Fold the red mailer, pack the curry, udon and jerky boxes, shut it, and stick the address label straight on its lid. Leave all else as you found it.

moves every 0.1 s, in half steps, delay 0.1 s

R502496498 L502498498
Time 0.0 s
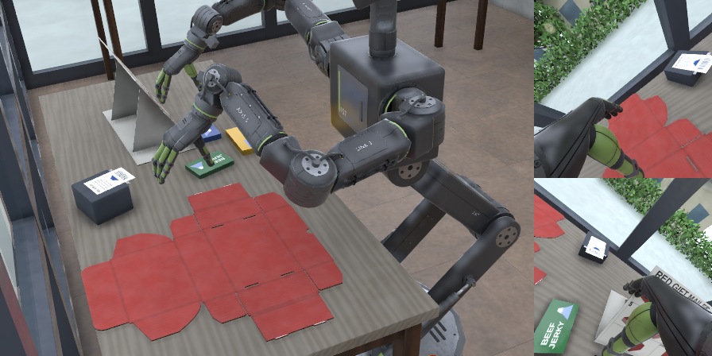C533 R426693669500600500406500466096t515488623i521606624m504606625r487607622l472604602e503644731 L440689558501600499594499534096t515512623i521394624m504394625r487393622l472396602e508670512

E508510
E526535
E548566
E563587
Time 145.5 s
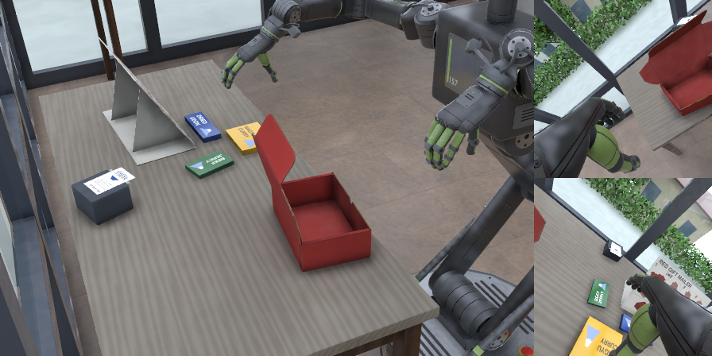C533 R475691673491600497408491462096t515476616i521618617m504618618r488619615l472615594e560656732 L576663514499600500593501536070t515496625i521411626m504410626r488411621l473408608e651654483

R484600562505498487500
R489604556502500494500
R495594541
R498576521502500501500
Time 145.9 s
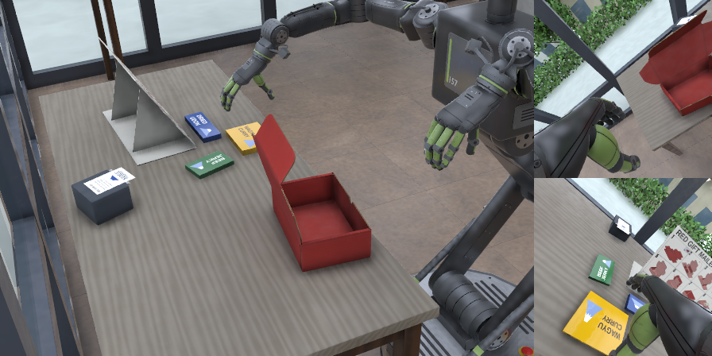C533 R471714686501600499408500461096t515476616i521618617m504618618r488619615l472615594e560658732 L576663514499600500593501536070t515496625i521411626m504410626r488411621l473408608e651654483

R500546506
hold
hold
R503496499
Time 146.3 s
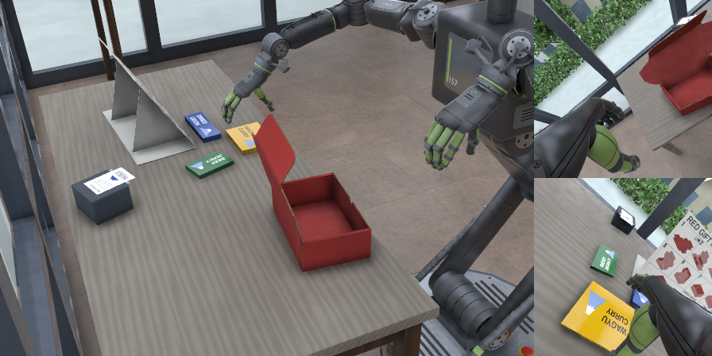C533 R471723688500600500408500460096t515476616i521618617m504618618r488619615l472615594e560661731 L576663514499600500593501536070t515496625i521411626m504410626r488411621l473408608e651654483

hold
R501510496
R499530491e488504493
R498546488
R496546488
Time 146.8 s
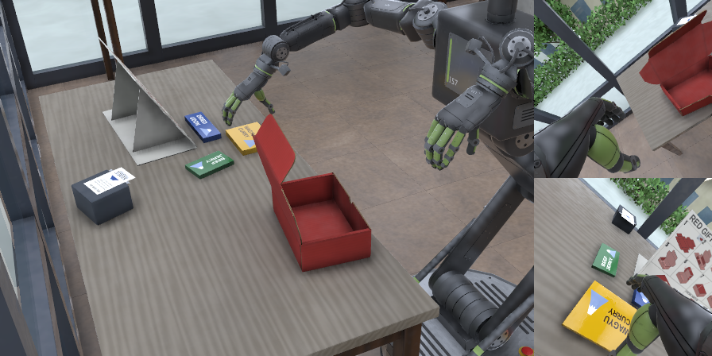C533 R471726687500600500408500460096t515476616i521618617m504618618r488619615l472615594e559661731 L576663514499600500593501536070t515496625i521411626m504410626r488411621l473408608e651655483

R499546491
R501542496
R503534499
R502524501
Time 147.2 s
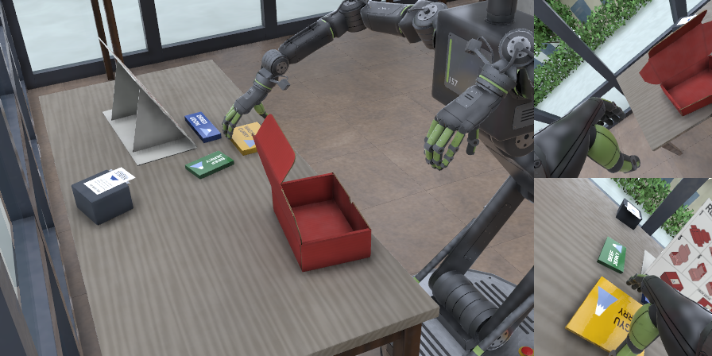C533 R470736685500600500408500460096t515476616i521618617m504618618r488619615l472615594e556664729 L576663514499600500593501536070t515496625i521411626m504410626r488411621l473408608e651655483

R500512500
hold
hold
hold
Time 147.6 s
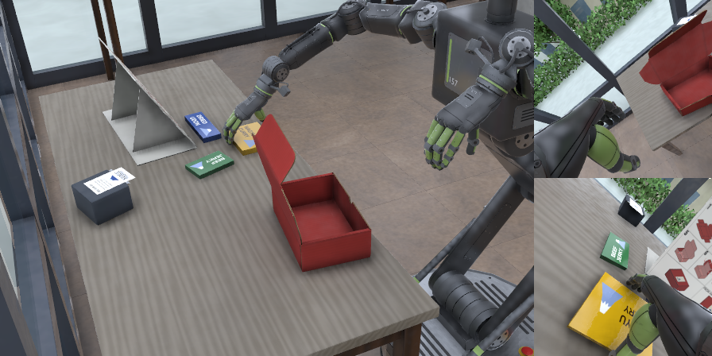C533 R470740685500600500408500461096t515476616i521618617m504618618r488619615l472615594e555666728 L576663514499600500593501536070t515496625i521411626m504410626r488411621l473408608e651655483

hold
hold
R501498498
hold
R501498498
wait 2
Rt500503502i500496503m500497503r500495503l500495504
Rt500505503
Ri500495503m500496503r500495503l500495504
Ri500494503m500495503r500496503l500495503
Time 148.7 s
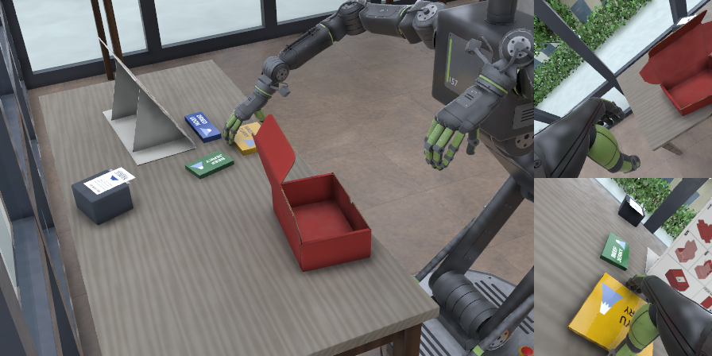C533 R470740685500600500408500461096t515478618i521615619m504616620r488615617l472611597e555666728 L576663514499600500593501536070t515496625i521411626m504410626r488411621l473408608e651655483

Rt500502501i500495503m500495503r500496503l500496503
Ri500496503m500495503r500495503l500496503
Rt500502501i500496502m500495502r500494502l500496503
Rt500504503i500494503m500495502r500494501l500495503
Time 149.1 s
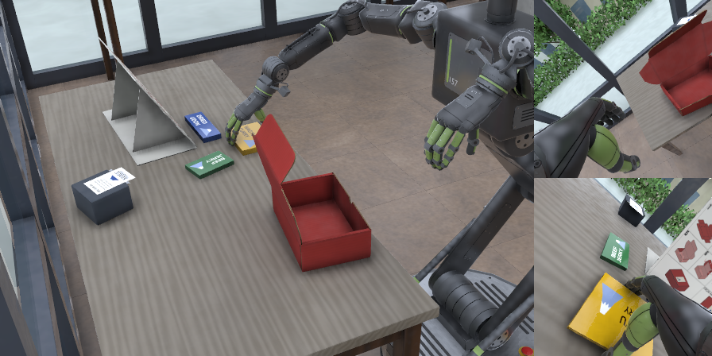C533 R470740685500600500408500461096t515482619i521610622m504610624r488610620l472607601e555666728 L576663514499600500593501536070t515496625i521411626m504410626r488411621l473408608e651655483

Rt500504503i500499501m500495501r500495500
Rt500500499m500496501r500499500l500497502
Rt500502500i500499500m500499500r500499500
Rt500514505i500495502m500498500r500498501
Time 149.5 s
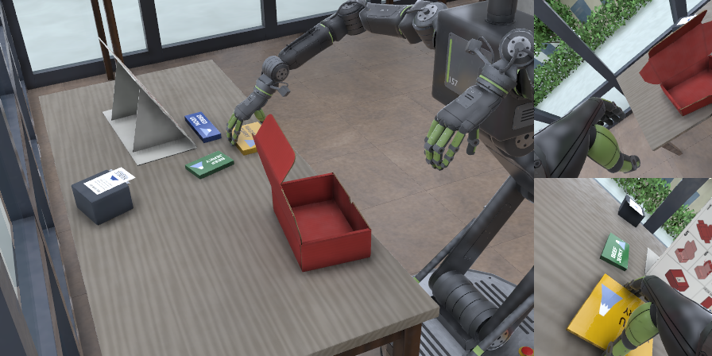C533 R470739685500600500408500461096t515481620i521608623m504605625r488605621l472602604e555666728 L576663514499600500593501536070t515496625i521411626m504410626r488411621l473408608e651655483

Rt500522507i500493502m500497500r500497501
Rt500515505i500497501m500498500
Ri500496501
Rt500513504i500495502m500496501
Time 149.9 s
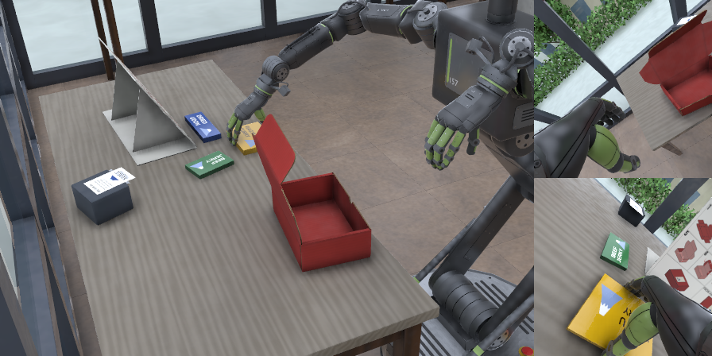C533 R470739685500600500408500461096t515484622i521606624m504605625r488605621l472599605e555666728 L576663514499600500593501536070t515496625i521411626m504410626r488411621l473408608e651655483

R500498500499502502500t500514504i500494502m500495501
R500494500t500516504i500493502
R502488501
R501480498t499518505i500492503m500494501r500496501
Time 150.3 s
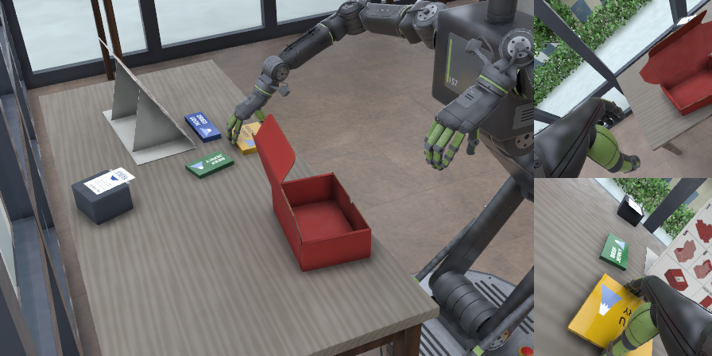C533 R470739685500600500408500461096t515484622i521606624m504605625r488605621l472599605e555665728 L576663514499600500593501536070t515496625i521411626m504410626r488411621l473408608e651655483

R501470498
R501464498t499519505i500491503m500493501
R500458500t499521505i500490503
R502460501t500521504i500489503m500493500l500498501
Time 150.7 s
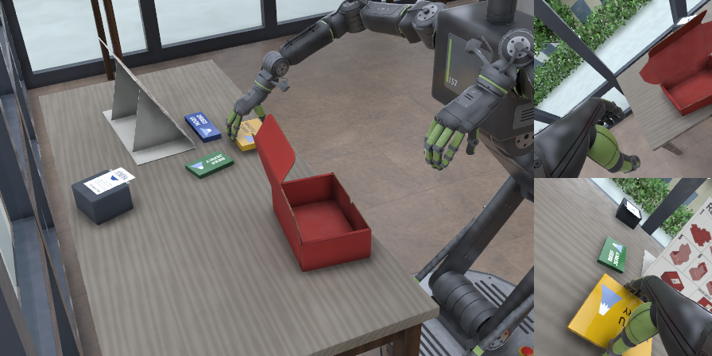C533 R470734685499600500408499461096t515490624i521603625m504603626r488603622l472599605e556664729 L576663514499600500593501536070t515496625i521411626m504410626r488411621l473408608e651655483

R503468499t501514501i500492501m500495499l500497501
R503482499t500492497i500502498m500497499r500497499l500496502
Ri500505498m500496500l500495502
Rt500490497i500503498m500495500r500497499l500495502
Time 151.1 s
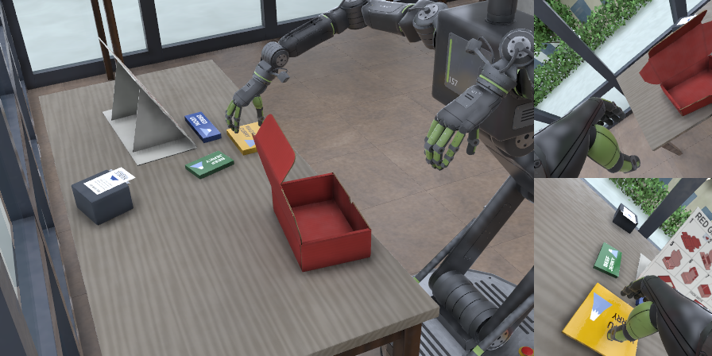C533 R470728685499600500408499461069t515509627i521592627m504595625r488600622l473595607e557662730 L576663514499600500593501536070t515496625i521411626m504410626r488411621l473408608e651655483

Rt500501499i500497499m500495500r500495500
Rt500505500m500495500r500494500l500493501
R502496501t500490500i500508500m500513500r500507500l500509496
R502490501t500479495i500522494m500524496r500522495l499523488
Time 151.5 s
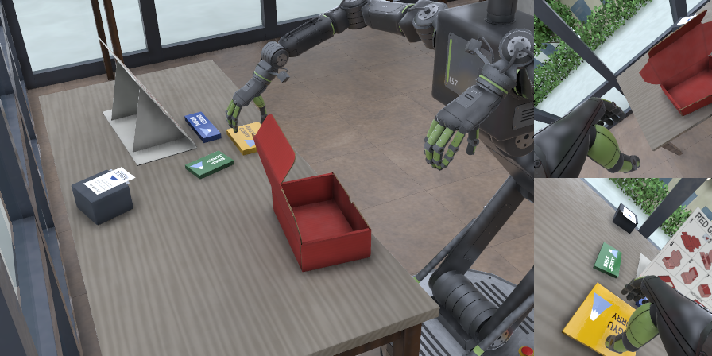C533 R470728685500600500408500461074t515502624i521594625m504589625r488593621l473587609e557662730 L576663514499600500593501536070t515496625i521411626m504410626r488411621l473408608e651655483

R502484501t499478492i500521491m500526492l500522489
R502484501t498485493i500513493m500515494r500513495
R500484500i500508495m500507497r500506496l500507495
R500484500t501497498i500502498m500503499
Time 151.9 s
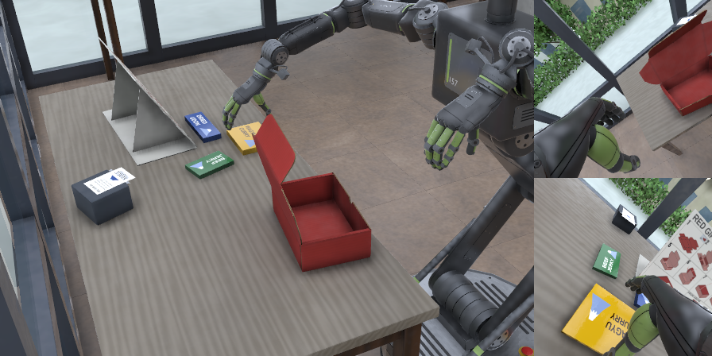C533 R470726685500600500408500461096t513478617i521617618m504617619r488616616l473611598e558661730 L576663514499600500593501536070t515496625i521411626m504410626r488411621l473408608e651655483

R502484501m500501499r500502499l499504497
R502486501
R502486501
hold
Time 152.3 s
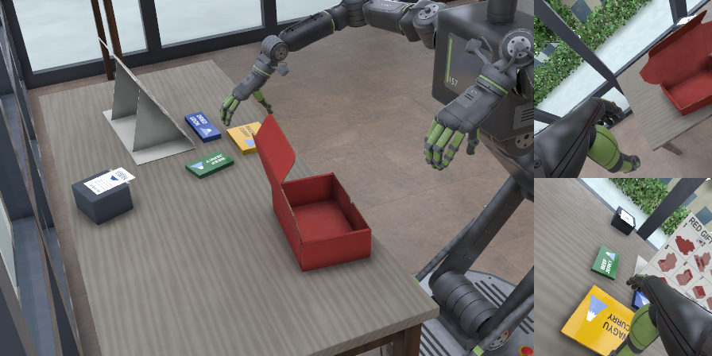C533 R470723685499600500408500461096t515476616i521618617m504618618r488619614l472616594e558661730 L576663514499600500593501536070t515496625i521411626m504410626r488411621l473408608e651655483

hold
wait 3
R501500498
hold
R503498499
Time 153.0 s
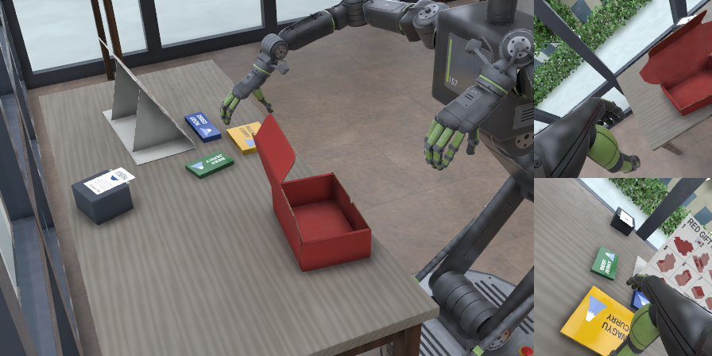C533 R470722685500600500408500461096t515476616i521618617m504618618r488619614l472615594e558661730 L576663514499600500593501536070t515496625i521411626m504410626r488411621l473408608e651655483

hold
hold
R504518501
R504540501501502498500
R504550501
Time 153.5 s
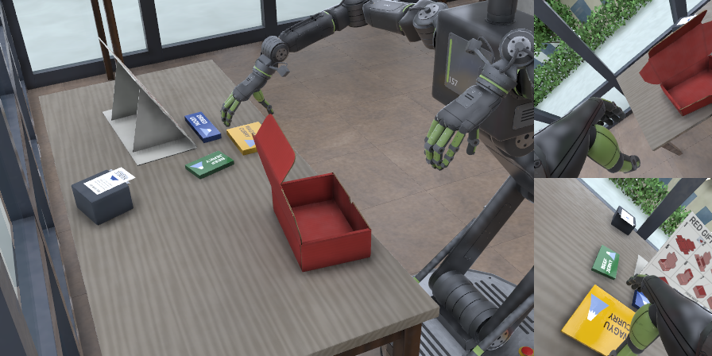C533 R470725685500600500408500461096t515476616i521618617m504618618r488619614l472615594e558661730 L576663514499600500593501536070t515496625i521411626m504410626r488411621l473408608e651655483

R504548501
R504542501
R502538501
R503530499
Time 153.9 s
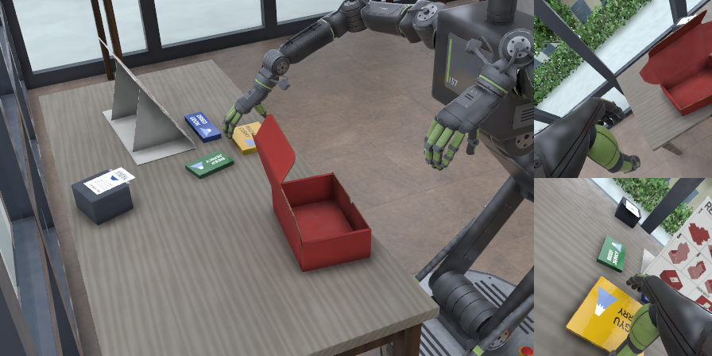C533 R471736686501600500407501462096t515476616i521618617m504618618r488619614l472615594e557664729 L576663514499600500593501536070t515496625i521411626m504410626r488411621l473408608e651655483

R502520501
R502508501
hold
hold
